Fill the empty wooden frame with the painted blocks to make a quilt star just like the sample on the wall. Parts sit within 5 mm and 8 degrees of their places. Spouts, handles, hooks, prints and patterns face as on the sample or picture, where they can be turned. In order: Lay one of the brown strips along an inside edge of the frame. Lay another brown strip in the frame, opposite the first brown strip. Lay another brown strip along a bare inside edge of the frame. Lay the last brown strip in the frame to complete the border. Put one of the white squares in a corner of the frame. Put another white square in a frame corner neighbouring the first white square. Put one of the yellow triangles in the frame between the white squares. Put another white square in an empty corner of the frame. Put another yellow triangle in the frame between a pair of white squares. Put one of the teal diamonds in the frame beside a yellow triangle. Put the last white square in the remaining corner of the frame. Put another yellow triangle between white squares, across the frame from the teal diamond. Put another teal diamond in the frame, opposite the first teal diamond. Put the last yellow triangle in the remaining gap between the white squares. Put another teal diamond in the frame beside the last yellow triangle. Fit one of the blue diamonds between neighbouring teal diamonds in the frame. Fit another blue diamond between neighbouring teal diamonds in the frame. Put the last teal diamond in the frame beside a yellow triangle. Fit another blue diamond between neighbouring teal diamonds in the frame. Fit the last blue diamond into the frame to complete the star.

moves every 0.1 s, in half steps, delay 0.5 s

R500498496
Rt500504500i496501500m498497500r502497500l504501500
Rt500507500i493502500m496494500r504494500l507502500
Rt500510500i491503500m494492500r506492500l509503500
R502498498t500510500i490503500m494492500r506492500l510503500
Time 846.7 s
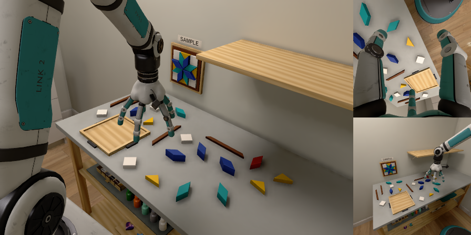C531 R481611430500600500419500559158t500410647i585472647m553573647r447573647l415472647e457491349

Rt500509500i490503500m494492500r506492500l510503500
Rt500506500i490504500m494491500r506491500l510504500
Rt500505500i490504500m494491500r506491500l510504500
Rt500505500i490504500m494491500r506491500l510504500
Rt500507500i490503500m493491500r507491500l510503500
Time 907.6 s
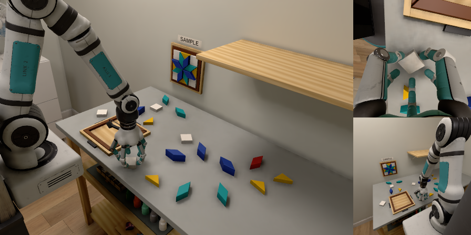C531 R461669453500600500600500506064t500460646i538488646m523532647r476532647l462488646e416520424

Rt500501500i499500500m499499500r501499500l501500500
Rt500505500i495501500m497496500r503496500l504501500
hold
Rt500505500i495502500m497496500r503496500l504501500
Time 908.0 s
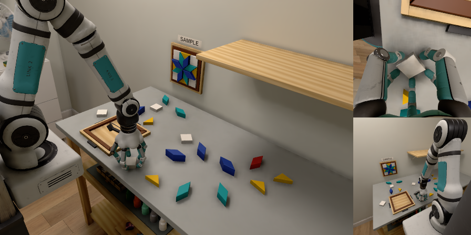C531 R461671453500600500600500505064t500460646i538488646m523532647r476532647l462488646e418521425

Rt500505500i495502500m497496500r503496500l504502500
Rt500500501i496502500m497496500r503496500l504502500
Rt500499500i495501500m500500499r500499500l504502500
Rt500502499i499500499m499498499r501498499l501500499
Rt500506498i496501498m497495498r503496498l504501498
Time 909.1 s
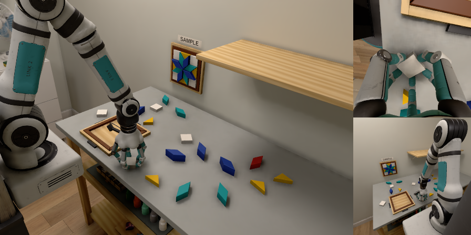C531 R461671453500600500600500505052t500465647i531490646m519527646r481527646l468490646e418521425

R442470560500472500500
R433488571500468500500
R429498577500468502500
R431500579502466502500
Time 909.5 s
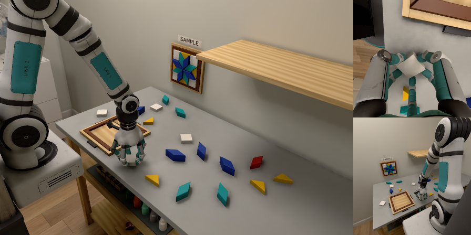C531 R459666455500600500600500508051t500465647i531490646m519527646r481527646l468490646e412519422

R431500577502466502500
R429500577502466502500
R429500577502466502500
R429500577500466502500m499496499r501496499
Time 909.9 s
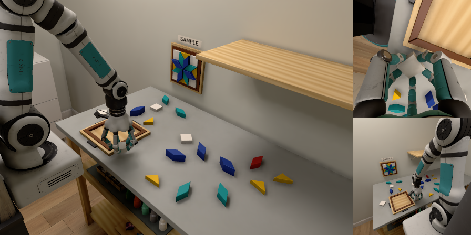C531 R445662470501600499596500529051t500465647i531490646m519527646r481527646l468490646e406518423

R433500573500468502500
R439500567502470502500
R450498554502474502500
R462500540502480500500
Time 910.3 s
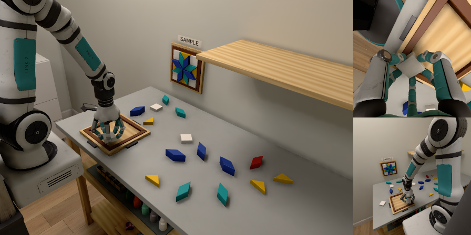C531 R430662486501600500585500552051t500465647i531490646m519527646r481527646l468490646e404519430

R477504523502490500500
R490508510500496502500
R498504502500498502500
hold
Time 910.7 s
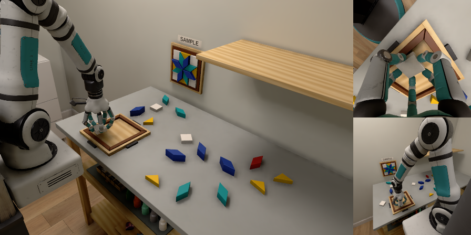C531 R417662501500600499572500570051t500465647i531490646m519527646r481527646l468490646e401521438

hold
hold
hold
hold
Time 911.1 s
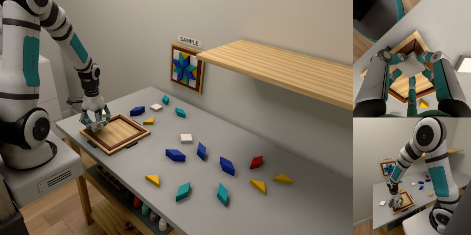C531 R414664505500600499568500573051t500465647i531490646m519527646r481527646l468490646e401522441

R502504498
R502510498
R502516500
R500518500
R498514498i495501498m500496499r500496499
R496508496
R496502496
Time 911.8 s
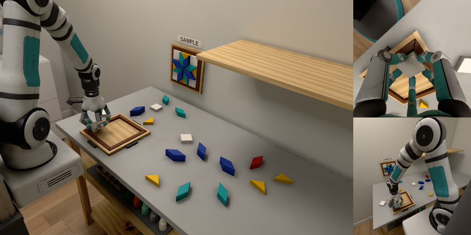C531 R414664504500600500568500574051t500465647i531490646m519527646r481527646l468490646e401523442

R498498498
hold
hold
Rt500504499i497500499m500497499r500497499l503500499
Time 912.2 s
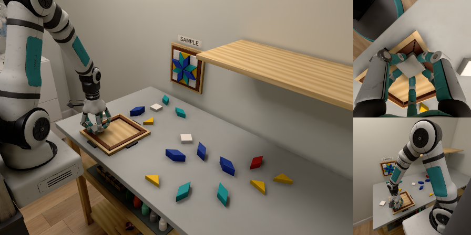C531 R414668505500600500568500573051t500465647i530490646m519527646r480527646l468490646e401524445

Rt500501500i499500500m500499500r500499500l501500500
Rt500499500i501500500m500501500r500501500l499500500
Rm501501500
Rt500499500i501500500r499501500l499500500
Rm501501500l499499500
Rt500497500i503499500m502502500r498502500l497499500
hold
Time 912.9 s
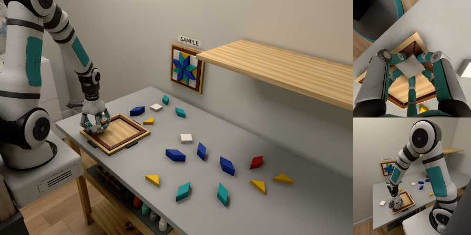C531 R414668505500600500568500574053t500464647i531490647m519528647r480528647l467489647e401524445

Rt500499500i503499500m502502500
Ri502499500r499501500
R500496498t500501499
R502482498
R508468504t500499500i502499500m501501500r499501500l499500500
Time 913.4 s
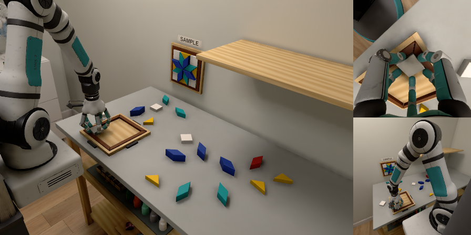C531 R414668505500600500568500574057t500462647i533489647m521529647r479529647l466489646e401524445

R531466527500498500500t500498500i503499500m501502500r499502500l498499500
R556472554
R575484569500498500500r499501500
R581494573
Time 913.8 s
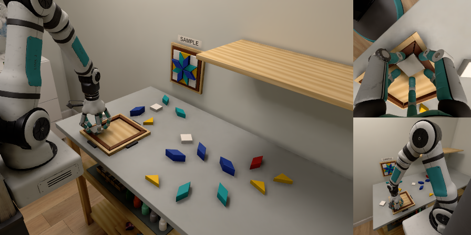C531 R414667505500600500568500574060t500462646i535488647m522531647r478530647l464488646e401523444

R581500573500498500500
R581500573
R581498573502496498500
R581496573
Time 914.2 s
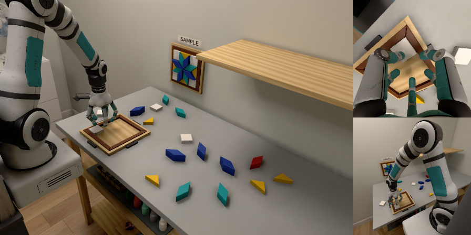C531 R422661513500600500567500574063t500460647i538488647m523532647r477532647l463488647e403524444

R579498573
R581498575502498500500
R581498575
R579498573500498498500
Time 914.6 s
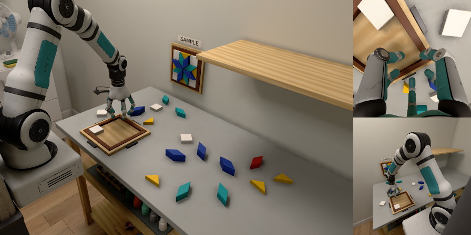C531 R442661531500600499565501576064t500460647i538487647m523533647r477532647l462488647e413533458

R577498571500498498500
R575498569502498500500
R565504559
R550512544502498498500
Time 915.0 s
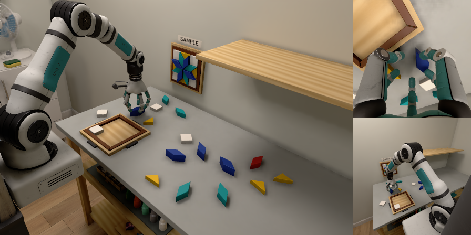C531 R459661547499600500564501577064t500460647i538487647m523533647r477532647l462488647e422545469

R529516525
R510514510
R502508500
hold
